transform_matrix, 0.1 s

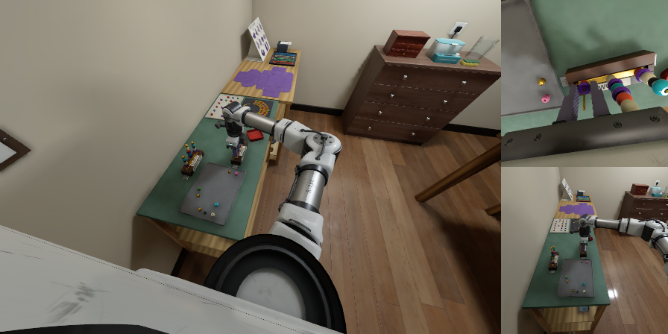R 770 229 64, 0 0 -100, 100 0 0, 20. Base. Camera 243 19 663, 60 16 -79, 25 -97 0
matrix: 0.005 1.000 -0.004 0.770 1.000 -0.005 0.003 0.229 0.003 -0.004 -1.000 0.064; gripper: 0.020
base: 0.000 0.000 0.000

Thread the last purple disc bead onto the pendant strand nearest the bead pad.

matrix: 0.005 1.000 0.001 0.770 1.000 -0.005 0.005 0.228 0.005 0.001 -1.000 0.063; gripper: 0.035
